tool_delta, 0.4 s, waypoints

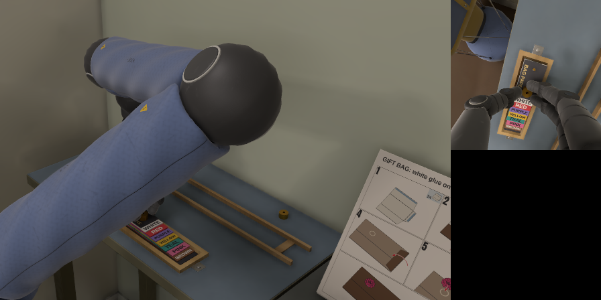R -149 721 1033, 1 100 0, 51 0 86, 11, tips 0 -19 175, 15 10 176, -15 19 178. Base. Camera 775, 2 48 87, 100 -4 0

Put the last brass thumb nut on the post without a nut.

R500500500500500500516t500493501i500514501m500505500 B500500500
